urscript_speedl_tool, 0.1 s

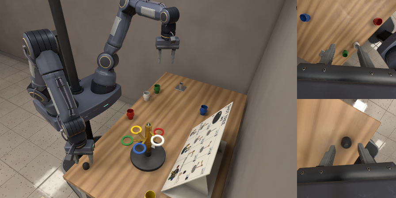R -274 763 522, 0 100 0, -100 0 -1, 54. L 101 458 920, 0 100 0, -100 0 -7, 54. Base. Camera 816, 1 61 79, 100 -2 0

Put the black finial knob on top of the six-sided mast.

speedl(in_tool([-0.003, -0.001, 0.099, 0.00, 0.00, 0.00]), a=5) # right
rq_move(130) # right
speedl(in_tool([0.000, 0.000, 0.000, 0.00, 0.00, 0.00]), a=5) # left
rq_move(130) # left
set_base([0.000, 0.000, 0.00])
